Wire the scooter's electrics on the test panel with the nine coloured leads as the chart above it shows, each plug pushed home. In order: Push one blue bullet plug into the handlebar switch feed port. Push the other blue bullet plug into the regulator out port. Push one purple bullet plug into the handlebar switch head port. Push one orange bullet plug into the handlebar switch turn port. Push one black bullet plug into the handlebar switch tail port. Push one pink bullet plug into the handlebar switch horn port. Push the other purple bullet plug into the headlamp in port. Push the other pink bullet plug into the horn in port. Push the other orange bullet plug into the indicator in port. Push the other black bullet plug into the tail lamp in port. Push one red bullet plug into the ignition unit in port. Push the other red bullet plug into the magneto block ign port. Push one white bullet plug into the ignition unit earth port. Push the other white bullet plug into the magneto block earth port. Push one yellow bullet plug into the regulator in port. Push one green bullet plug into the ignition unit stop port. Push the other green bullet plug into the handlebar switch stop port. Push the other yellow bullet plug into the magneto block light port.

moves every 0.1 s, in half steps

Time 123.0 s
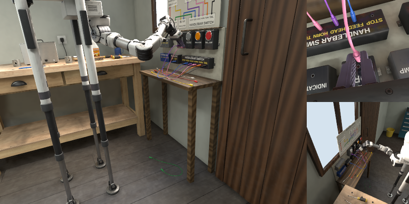C519 R556521610557577530454500589010e488518520

R522490499
R526492501
R521496504500502500500
R516498508
R513498507
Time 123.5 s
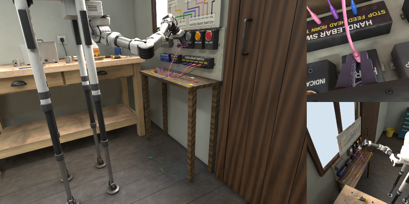C519 R561519610557577529455500589010e490516522

R513500507
R514500509
R517500509
R520500510
hold
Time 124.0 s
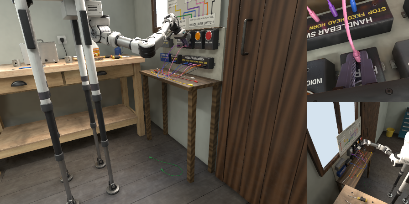C519 R563519612556578528454500589010e491515524

hold
R505500504
R501500502
hold
hold
R500500500500500500500
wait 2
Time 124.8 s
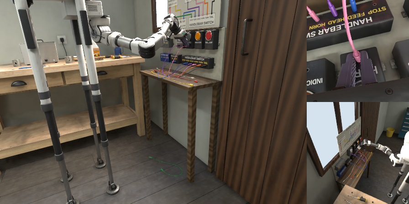C519 R563519612557577529454500589010e491516524

hold
R500500500500500500513
hold
hold
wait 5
R493482500500498500500
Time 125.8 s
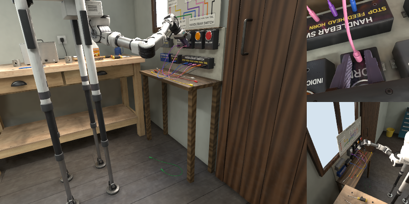C519 R563519612557577529454500589023e491516524

R481468505500496500496
R465468527500486500500
R452482552500474500500
R442492572500466500500e511498517
R438498577500462500500e511502522
